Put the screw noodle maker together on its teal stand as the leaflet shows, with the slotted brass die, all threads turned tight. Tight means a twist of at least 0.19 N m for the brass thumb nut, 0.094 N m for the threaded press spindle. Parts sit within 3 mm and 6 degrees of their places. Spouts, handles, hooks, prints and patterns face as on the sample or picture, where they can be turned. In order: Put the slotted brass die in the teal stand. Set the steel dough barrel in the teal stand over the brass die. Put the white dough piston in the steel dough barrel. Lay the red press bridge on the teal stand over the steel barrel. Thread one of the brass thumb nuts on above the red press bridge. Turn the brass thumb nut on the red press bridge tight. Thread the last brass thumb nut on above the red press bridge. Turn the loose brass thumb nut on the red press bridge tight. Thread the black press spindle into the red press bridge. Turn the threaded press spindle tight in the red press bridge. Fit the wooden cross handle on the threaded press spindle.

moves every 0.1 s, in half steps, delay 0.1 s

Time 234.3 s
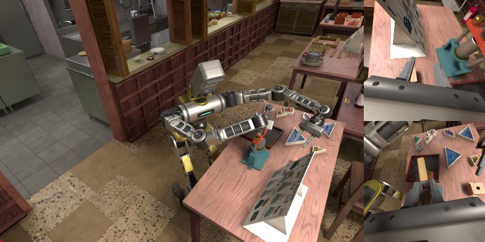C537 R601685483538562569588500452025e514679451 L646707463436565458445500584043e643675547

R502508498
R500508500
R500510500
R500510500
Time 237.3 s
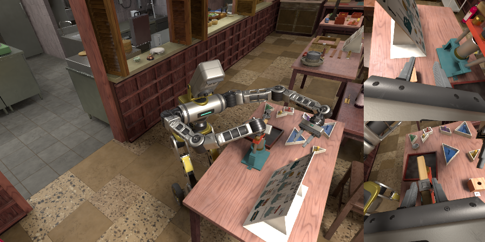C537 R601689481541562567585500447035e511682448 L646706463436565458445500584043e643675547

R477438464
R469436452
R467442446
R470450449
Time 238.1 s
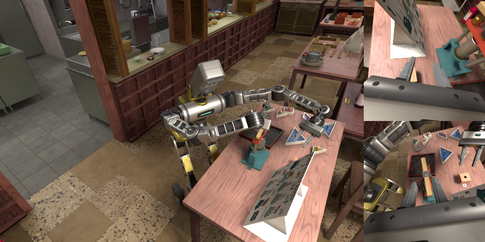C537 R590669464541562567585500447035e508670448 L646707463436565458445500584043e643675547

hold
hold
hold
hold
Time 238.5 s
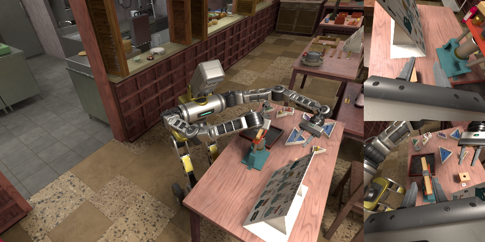C537 R589668464541562567585500447035e508669448 L646707463436565458445500584043e643675547

hold
hold
hold
hold
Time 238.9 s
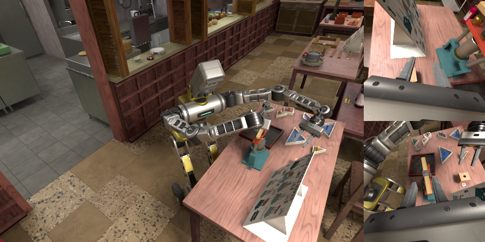C537 R589668464541562567585500447035e508669448 L646707463436565458445500584043e643675547

done
